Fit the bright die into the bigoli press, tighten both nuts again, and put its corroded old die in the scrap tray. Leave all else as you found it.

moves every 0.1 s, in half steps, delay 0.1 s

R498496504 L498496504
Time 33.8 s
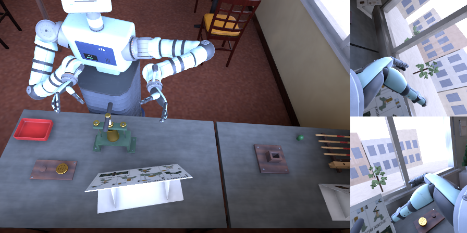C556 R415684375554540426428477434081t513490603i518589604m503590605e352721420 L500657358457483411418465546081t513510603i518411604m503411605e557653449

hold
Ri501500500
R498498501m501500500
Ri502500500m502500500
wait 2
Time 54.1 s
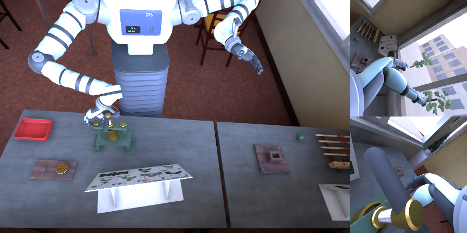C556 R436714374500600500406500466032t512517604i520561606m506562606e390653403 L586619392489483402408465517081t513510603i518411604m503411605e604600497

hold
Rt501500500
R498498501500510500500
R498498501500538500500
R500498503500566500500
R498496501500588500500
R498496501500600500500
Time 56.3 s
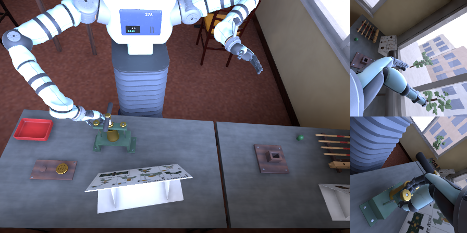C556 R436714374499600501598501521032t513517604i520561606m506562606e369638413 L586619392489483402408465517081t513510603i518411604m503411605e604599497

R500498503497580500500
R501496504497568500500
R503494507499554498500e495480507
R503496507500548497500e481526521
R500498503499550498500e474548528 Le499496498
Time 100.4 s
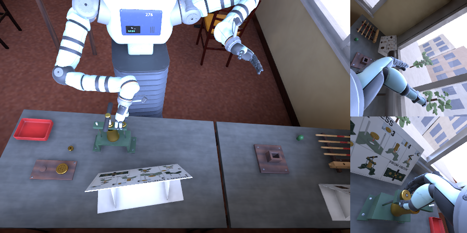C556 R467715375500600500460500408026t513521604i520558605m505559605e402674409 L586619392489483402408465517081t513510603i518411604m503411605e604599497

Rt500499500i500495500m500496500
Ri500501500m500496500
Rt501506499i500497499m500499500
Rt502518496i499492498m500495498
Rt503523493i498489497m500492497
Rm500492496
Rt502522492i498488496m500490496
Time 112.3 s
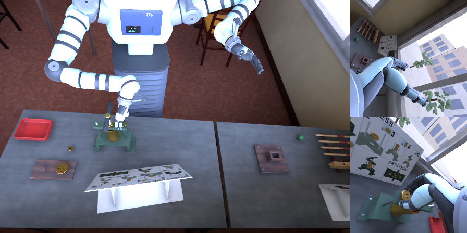C556 R467714374500600500460500408026t513520605i520558605m505558605e402660402 L586619392489483402408465517081t513510603i518411604m503411605e604600497

Rt501511497i499497499m500497498
Rt501518495i499495498m500495497
Rt501520494i499493498m500493497
Ri499492498m500493498
hold
R497498500500496500500m499492497
R497498500500472500500
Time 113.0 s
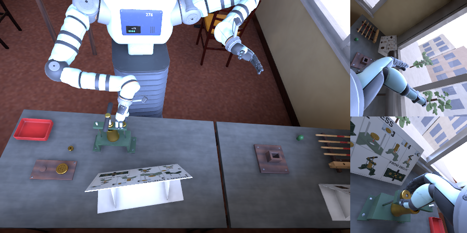C556 R467714375500600500460500408020t513522605i520555605m506555605e402660402 L586619392489483402408465517081t513510603i518411604m503411605e604600497

R496498501500444500500e455486508
R496498501500420500500
R496498501500404500500
R496498501502398499500e430456518
R496498501502396499500
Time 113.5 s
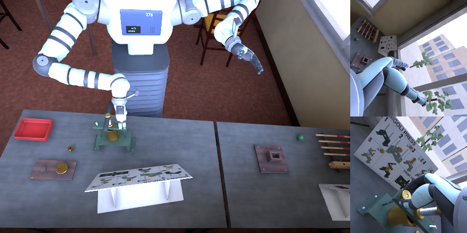C556 R467714375499600500516500401020t513522605i519555605m505555604e390656404 L586619392489483402408465517081t513510603i518411604m503411605e604600497

R496498501502396499500
R496498501500398497500
R497498502500410497500e506424482
R496498501500424497500
R496498498500430500500e520478487
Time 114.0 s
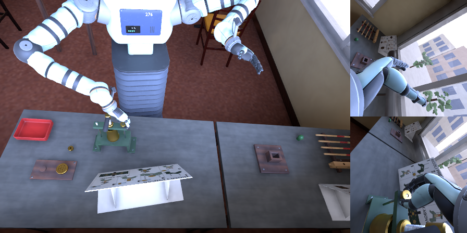C556 R467714375499600500585501448020t513523604i520555605m504555605e382639404 L586619392489483402408465517081t513510603i518411604m503411605e604599497

R498498497500422500500e510540500
R497498500502408499500t498517495
R497498500503400498500
R499498498502398499500
R500498500502396499500
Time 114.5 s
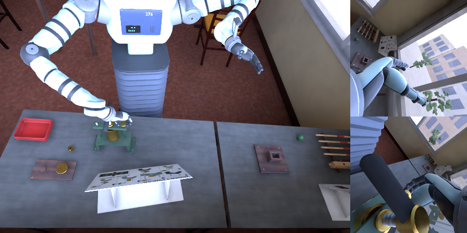C556 R467714375499600500595501532020t514523604i520556605m504556605e389645402 L586619392489483402408465517081t513510603i518411604m503411605e604599497

R500496500500396500500
R501496502500396500500
R500496503500398500500e595494481
R500496503498398501500
R500496503498396501500
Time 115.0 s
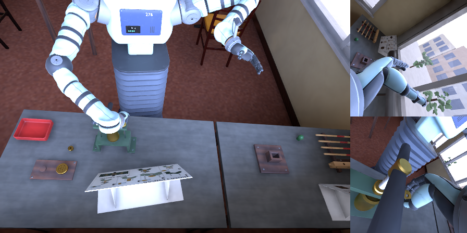C556 R467714374501600500527499596020t513523604i520555605m504556605e411648396 L586619391489483402408465517081t513510603i518411604m503411605e604599497

R500496503498396501500
R500496503498396501500
R500496503498396501500e541490500
R498498504501396502500
R498496504501396502500
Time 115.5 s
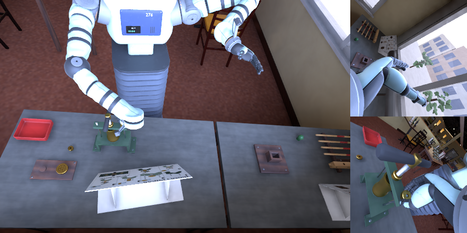C556 R467714374500600500443501582020t513523605i520555605m504556605e427647395 L586619392489483402408465517081t513510603i518411604m503411605e604599497

R500496503500396500500e492504499
R497496502500398500500e480500498
R497496502500398500500
R497498502500410500500
R497496502498428501500
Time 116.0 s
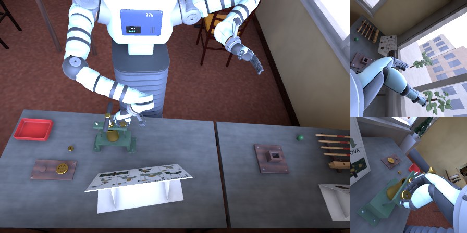C556 R467714374500600501401500488020t512523605i520555605m504555605e423649396 L586619392489483402408465517081t513510603i518411604m503411605e604600497

R497496502498458501500
hold
hold
Rt499514496i499494498m501494498
Rt500505499i500498500m500498500
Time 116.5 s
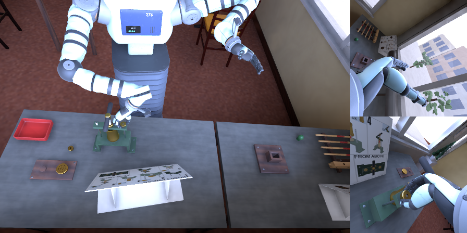C556 R467714374499600500410499456020t512523605i520555605m504555605e418653397 L586619392489483402408465517081t513510603i518411604m503411605e604599497

Rt500499500i500501500m500501500
Rt500499500i500501500
Rt500499500i500502500m500502500
Rt500499500i500503500m500503500
Rt500497500i500504500m500504500
Rt500496500m500502500
hold
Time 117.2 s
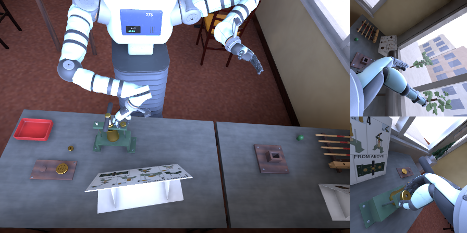C556 R467714374499600500410499456027t512519605i520558605m505559605e418653397 L586619392489483402408465517081t513510603i518411604m503411605e604599497

Rt500499500i500501500
Ri500501500m500501500
hold
R497498502499502498500
R497498502499524498500m501501500
R497498502502552499500
R498496501502578499500
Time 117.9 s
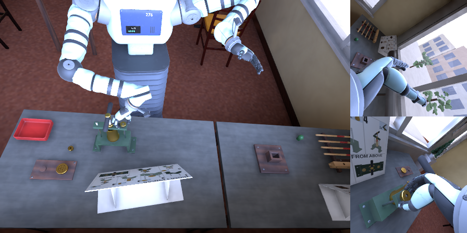C556 R467714374500600499407500463032t512517605i520561605m505561605e419652396 L586619392489483402408465517081t513510603i518411604m503411605e604600497

R498496501500594500500
R498496501500600500500
R498496501500600500500
R496496501500600500500
R496496501500600500500
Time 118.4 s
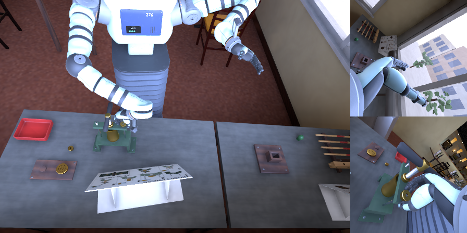C556 R467714374500600500412500547032t512517605i520561605m506561605e429644395 L586619392489483402408465517081t513510603i518411604m503411605e604599497

R497496502499600498500
R497498502499600498500
R497498502500600497500e440518502
R496498501500602497500e425532506
R496498501502600499500
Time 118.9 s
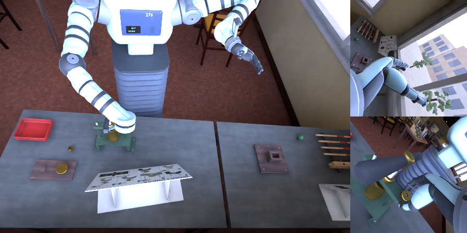C556 R467714374499600499490500599032t512517605i520561605m506561605e421645395 L586619392489483402408465517081t513510603i518411604m503411605e604600497

R494498502502600499500
R495498504499602498500
R497498502499602498500
R497498502499600498500
R497496502496600498500
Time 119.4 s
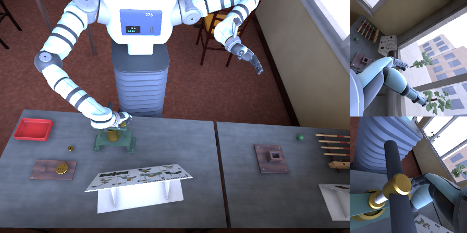C556 R467714374499600501577501564032t512517605i520561605m506561605e397648399 L586619392489483402408465517081t513510603i518411604m503411605e604600497

R497498502496598498500e441462519
R497498502496596498500
R498496504499588498500
R502496509500576497500e480498511
R503496510499572498500e473558524
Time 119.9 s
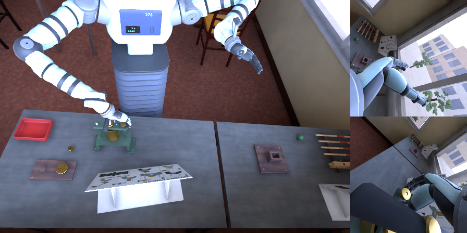C556 R466714374498600501597502477032t512517605i520561605m506561605e384636403 L586619392489483402408465517081t513510603i518411604m503411605e604600497

R498496504497586500500e482576525
R497496500496598498500
R499496498496602498500
R500496500497604500500
R501496502497604502500
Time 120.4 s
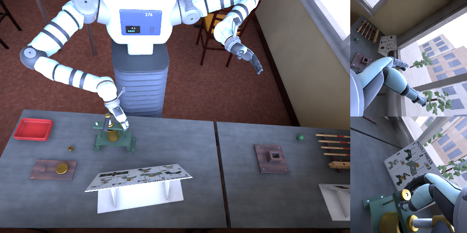C556 R466714375500600502556501417032t512517605i520561605m506561605e383653407 L586619392489483402408465517081t513510603i518411604m503411605e604599497

R501496502497600502500e576542483
R500496503497586502500
R500496503498568504500
R498496504498538504500
hold
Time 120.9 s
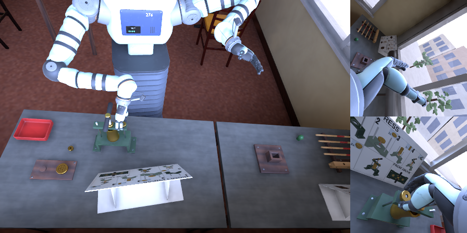C556 R467714374501600500470501405032t512517605i520561605m506561605e400663403 L586619392489483402408465517081t513510603i518411604m503411605e604600497

R497496502
R497496502500500500500
hold
Rt500505500i500497500m500497500
R498498501t500507500i500495500m500495500
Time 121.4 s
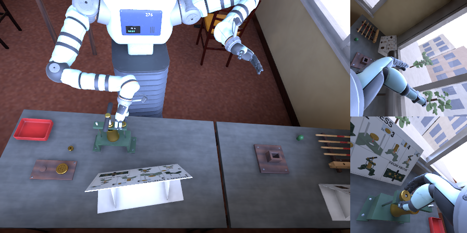C556 R467714374500600500460500408032t512517605i520561605m506561605e402663403 L586619392489483402408465517081t513510603i518411604m503411605e604600497

Rt500507499i500495500
Rt500501499i500495500m500495500
Rt500503499i500499500m499500500
Rt501510498i500497499m499498499
Rt502517496i499494498m499495498
Rt502520494i499493497m500493497
Ri499493498
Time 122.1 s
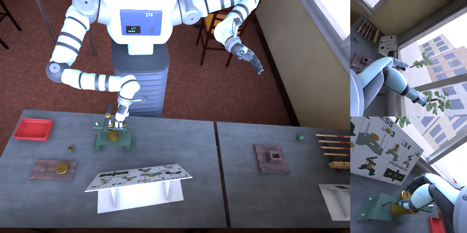C556 R467714374500600500460500408021t513522605i520555605m505556605e402663403 L586619392489483402408465517081t513510603i518411604m503411605e604600497

Ri499492498m500493497
R497496500500496500500
R497496500500472500500
R497496500500444500500m500493498
R496496501500420500500e438472512
R496498501502404499500
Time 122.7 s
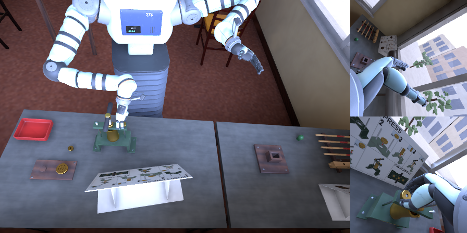C556 R467714375500600500480500402020t513523604i520555605m505555604e397663404 L586619392489483402408465517081t513510603i518411604m503411605e604600497

R497498500502398499500
R497496500499396498500e440448512
R497498502500396497500
R497498502502396499500
R498498501502406499500t499517495e503428482
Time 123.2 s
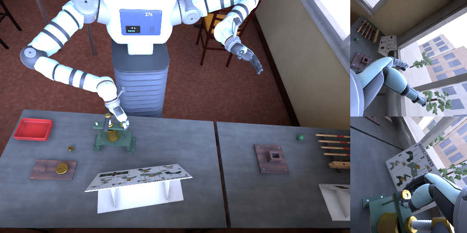C556 R467714375499600500568501426020t514523604i520555605m505555605e381650407 L586619392489483402408465517081t513510603i518411604m503411605e604599497

R497496500500416497500
R496496498500418500500e514498492
R499498498500408500500
R498498501502398499500
R498498501503396498500
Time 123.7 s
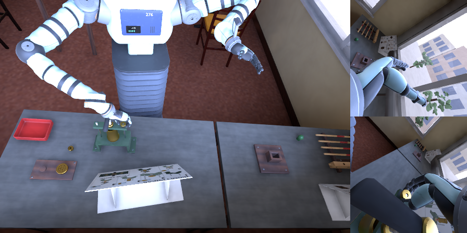C556 R467714374498600500600502493020t514524604i520556605m505556605e384644404 L586619392489483402408465517081t513510603i518411604m503411605e604599497

R500498500502396499500
R500496500502396499500
R500496503500398500500
R500496503500396500500
R500496503498396501500
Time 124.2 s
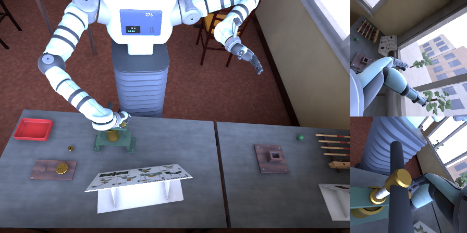C556 R467714374500600500553500585020t513524604i520555605m505556605e403650398 L586619392489483402408465517081t513510603i518411604m503411605e604599497

R500496503498396501500
R500496503498396501500e576488496
R500496503498396501500
R500496503500396503500e550488501
R497496502501396502500
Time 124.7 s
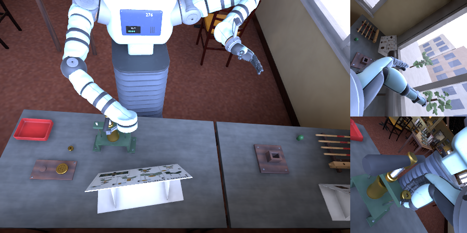C556 R467714374500600500460500591020t512524604i520555605m505556605e424649396 L586619392489483402408465517081t513510603i518411604m503411605e604600497

R497496502500396500500
R497496502500396500500e499494498
R497496502498398501500e490490497
R497496502498398501500e478498497
R497496502500406500500
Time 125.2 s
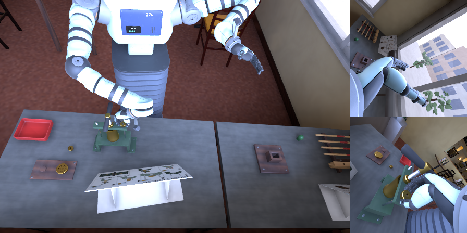C556 R467714374500600500401500517020t512523604i520555605m505556605e426647395 L586619392489483402408465517081t513510603i518411604m503411605e604599497

R497496502500420500500
R496496501500442500500
R496496501500472500500
hold
hold
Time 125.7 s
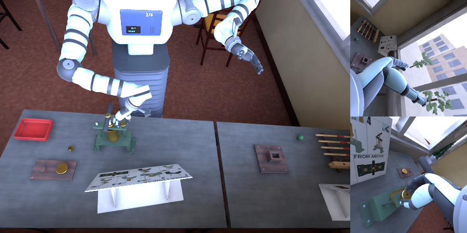C556 R467714374500600500411500455020t512523605i520555605m505556605e418652396 L586619392489483402408465517081t513510603i518411604m503411605e604600497

hold
Rt501510498i499496499m500495499
Rt500501500i500499500m500499500
Rt500499500i500501500m500501500
Rt500499500i500502500m500502500
Rt500499500i500503500m500503500
Rt500498500i500503500m500503500
Rt500496499i500504500m500503500
hold
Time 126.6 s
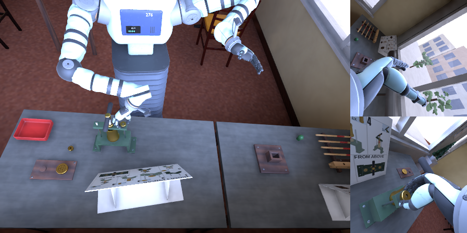C556 R467713374500600500410500456026t512520605i520557605m505558605e417652396 L586619392489483402408465517081t513510603i518411604m503411605e604600497

Rt501499500
Ri500501500m500501500
hold
hold
R497498502500512500500
R497498502500540500500
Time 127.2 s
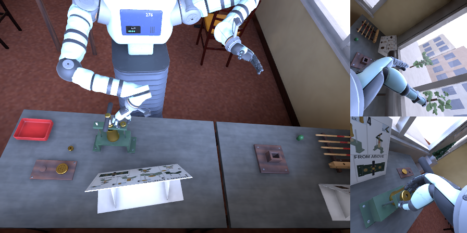C556 R467713374500600500410500457031t513517605i520561605m505561605e417652396 L586619392489483402408465517081t513510603i518411604m503411605e604600497

R498496501500566500500
R500496500500586500500
R498496501499598498500
R498496501499602498500
R497496502500600500500
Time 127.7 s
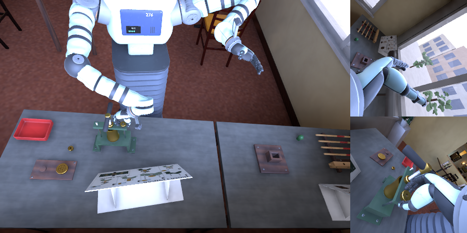C556 R467714374500600499404500529031t513518605i520561605m505561605e427644395 L586619392489483402408465517081t513510603i518411604m503411605e604600497

R497496502502600499500
R497496502500600497500
R496498501499600498500
R496498501500602500500e452518500
R497498502502602499500e434530504
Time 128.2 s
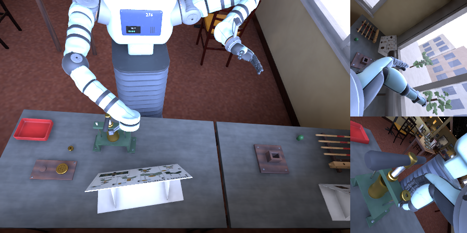C556 R467713374499600499471500596031t513518605i520561605m505561605e426643394 L586619392489483402408465517081t513510603i518411604m503411605e604600497

R497498502500600497500
R494498502499600498500
R494498502499600498500
R497498502499600498500
R497498502499602498500
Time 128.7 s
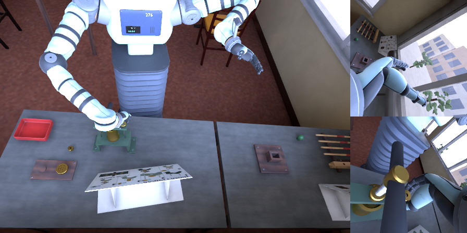C556 R467714374499600500555501584031t513518605i520561605m505561605e404647397 L586619392489483402408465517081t513510603i518411604m503411605e604600497

R497496502499602498500
R497498502498598497500
R497498502496594498500e453452515
R498496504496590498500
R499496506498580497500e487460503
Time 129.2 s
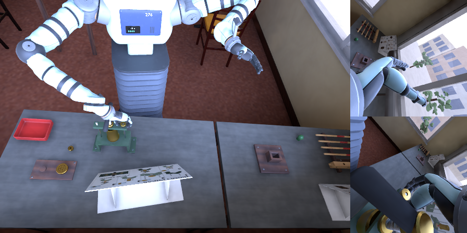C556 R466714374498600500600502494031t513518605i520561605m505561605e386640402 L586618392489483402408465517081t513510603i518411604m503411605e604600497

R502496509500570497500e478520515
R501496507500574497500e473564524
R497496502497588500500
R497496500497598500500
R500496500497602500500
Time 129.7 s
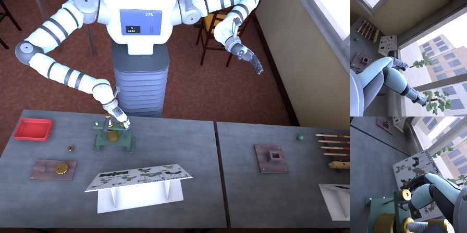C556 R466714375500600502567502426031t513518605i520561605m505561605e381645406 L586619392489483402408465517081t513510603i518411604m503411605e604599497

R501496502496604501500
R502496503497604502500
R501496502497596502500
R500496503497582502500e570524485
R498496504498560504500
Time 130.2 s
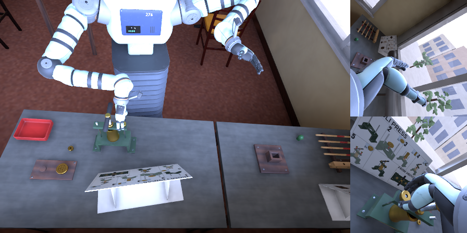C556 R467714374501600501487501401031t513518605i520561605m505561605e395659404 L586619392489483402408465517081t513510603i518411604m503411605e604599497

R498496504500530503500
hold
hold
hold
hold
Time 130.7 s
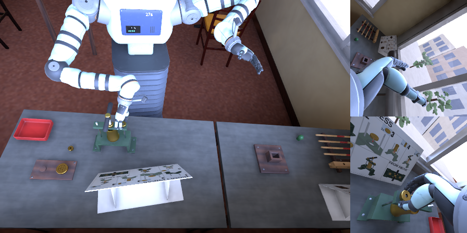C556 R467713374500600500460500408031t513518605i520561605m505561605e402660402 L586619392489483402408465517081t513510603i518411604m503411605e604599497

Rt500503500i500498500m500498500
Rt500506500i500495500m500495500
R498498501t500506500i500495500m500495500
Rt500506500i500495500m500494500
Rt500504499i500499500m500499500
Rt500510497i499497499m500497498
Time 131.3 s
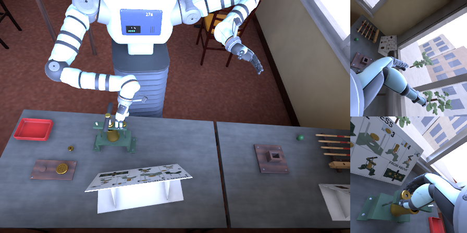C556 R467713374500600500460500408022t513521605i520556606m505556606e402660402 L586619392489483402408465517081t513510603i518411604m503411605e604599497

Rt501517495i499494498m500494497
Rt501518494i499493497m500492496
Rt501518494i499492498m500491497
hold
R496496501500498500500
R497496500500478500500
R497496500500450500500
R496496501499424498500
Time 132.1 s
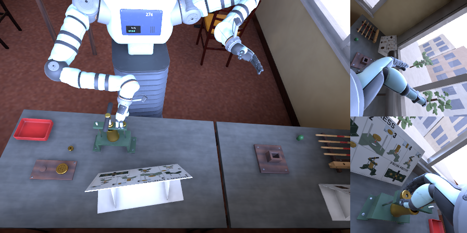C556 R467714374500600500467500406020t513523604i520554605m506555605e401660402 L586619392489483402408465517081t513510603i518411604m503411605e604599497

R496498501499406498500
R496498501500398500500e430454515
R496496501502396499500
R497498500502396499500
R497498502502396499500
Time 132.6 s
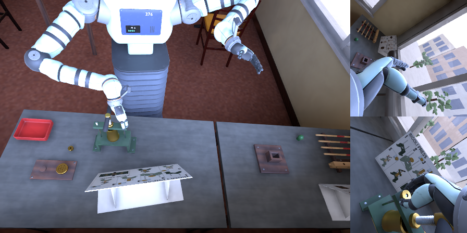C556 R467714375499600501549501413020t514523604i520555605m506555605e384652406 L586619392489483402408465517081t513510603i518411604m503411605e604599497

R497498502500406497500e500428484
R497496500500420497500
R496496498500426500500e517478486
R498498497500416500500e512538498
R497496500502402499500
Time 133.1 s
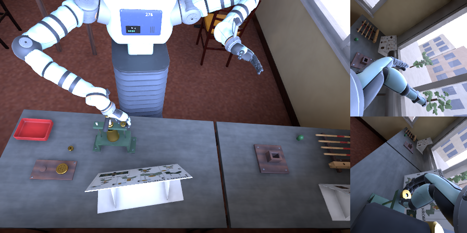C556 R467714375499600500598501479020t515524604i520555605m506556605e383638403 L586619392489483402408465517081t513510603i518411604m503411605e604599497

R497496500503396498500
R500498500503398498500t498516495i499491497
R500496500502398499500
R498496501500396500500
R498496501500396500500
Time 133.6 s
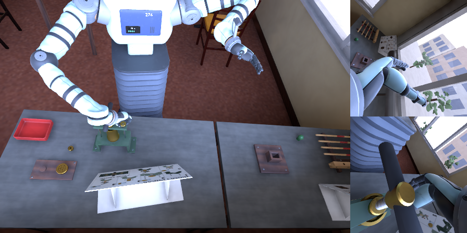C556 R467713374500600500574500567019t514524604i521555605m506556605e397649399 L586619391489483402408465517081t513510603i518411604m503411605e604599497

R500496503498398501500e595490481
R500496503498398501500
R498496501500396500500
R498496501498396501500
R500496503498396501500e556490499
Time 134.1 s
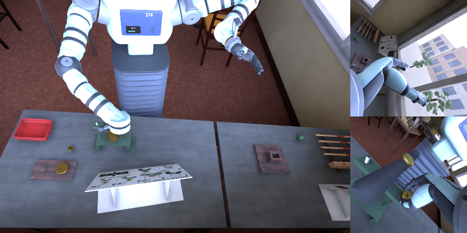C556 R467713374501600500486500599019t513524604i521555605m506556605e420648395 L586619391489483402408465517081t513510603i518411604m503411605e604599497

R500496503500396503500
R498496501500396503500
R498496501500396500500e503498500
R497496502500396500500e489492499
R497496502500398500500
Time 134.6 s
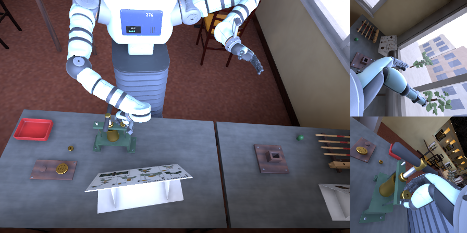C556 R467713374500600500410500543019t513524604i521554605m506556605e427647395 L586619392489483402408465517081t513510603i518411604m503411605e604600497

R497496502500402500500e467510501
R497496502500414500500i498494498
R497496502500432500500
R497496502499462498500
hold
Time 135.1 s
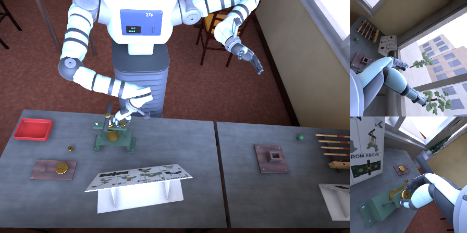C556 R467713374500600500408500460020t513523604i520554605m506556605e419651396 L586619392489483402408465517081t513510603i518411604m503411605e604599497

hold
Rt500513497i499495499m499493498
Rt500504499i500498499m500498499
Rt500499500i500501500m500501500
Rt500499500i500501500
Rt500498500i500502500m500502500
Rt500498500i500503500m500503500
Rt500497500i500504500m500504500
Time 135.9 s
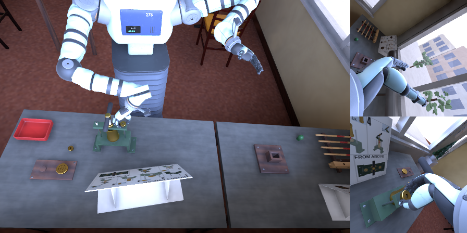C556 R467713374500600500410500456024t513521605i520556605m505557605e417652396 L586619392489483402408465517081t513510603i518411604m503411605e604599497

Ri500502500
Ri500502500
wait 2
Ri500501500
R497496502500504500500
R497498502500528500500
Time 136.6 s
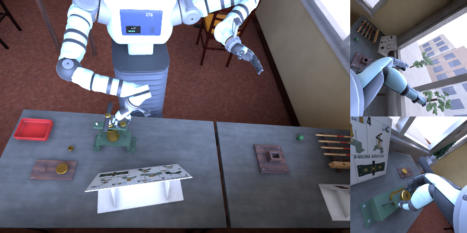C556 R467713374500600500410500456031t513518605i520560605m506561605e417652396 L586619392489483402408465517081t513510603i518411604m503411605e604599497

R498498501500556500500
R498498501500578500500
R498496501500594500500
R498496501500600500500
R498496501500600500500
